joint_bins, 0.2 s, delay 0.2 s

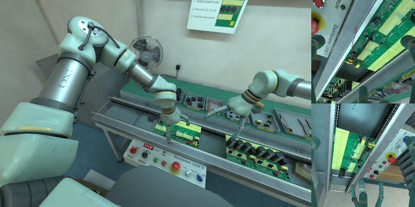R joints 103 30 -113 81 -79 79 27, 551 -92 245, -11 31 -95, -98 15 16, 142, tips 0 -82 146, 71 41 147, -71 41 146. L joints 115 23 -133 116 -105 47 138, 467 110 189, 16 -22 -96, 49 86 -12, 133, tips 0 74 147, 65 -38 147, -64 -37 147. Torso joints 366. Base. Head 22 42. Camera 104 74 680, 68 26 -68, 38 -93 3

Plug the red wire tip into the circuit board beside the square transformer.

128 128 128 128 128 128 128 255 128 128 128 128 128 128 128 128 128 121 129 136 127 120 139 104 187 128 127 129 123 131 129 133 131 128 128 128 128 128 128 128
